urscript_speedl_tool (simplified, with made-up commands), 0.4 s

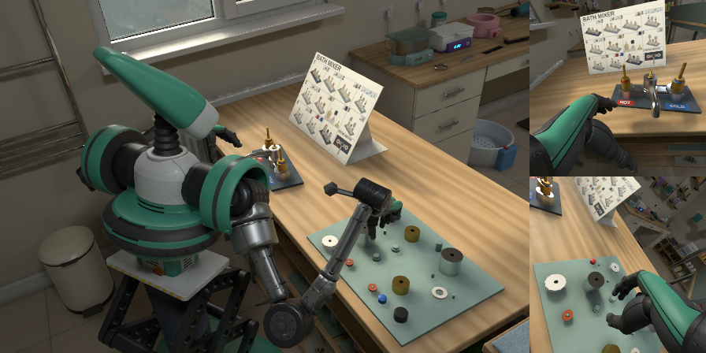R 207 794 846, 1 100 0, 46 -1 89, 33, tips 16 23 125, 24 71 126, 6 71 126, -10 40 66, -21 39 59. L -219 852 1363, 36 89 -29, -70 5 -72, 96, tips 15 12 123, 21 -106 124, 4 -106 125, -13 -107 122, -28 -104 102. Base. Camera 927, -6 58 81, 100 10 0

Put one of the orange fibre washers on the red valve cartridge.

right: speedl(in_tool([-0.052, -0.171, 0.100, 0.00, 0.01, 0.10]), a=5)
right: rq_move(168)
right: set_thumb([0.000, 0.000, 0.000])
right: set_index([0.000, 0.000, 0.000])
right: set_middle([0.000, 0.000, 0.000])
right: set_ring([0.000, 0.000, 0.000])
right: set_little([0.000, 0.000, 0.000])
left: speedl(in_tool([0.000, 0.000, 0.000, 0.00, 0.00, 0.00]), a=5)
left: rq_move(0)
left: set_thumb([0.000, 0.000, 0.000])
left: set_index([0.000, 0.000, 0.000])
left: set_middle([0.000, 0.000, 0.000])
left: set_ring([0.000, 0.000, 0.000])
left: set_little([0.000, 0.000, 0.000])
set_base([0.000, 0.000, 0.000])
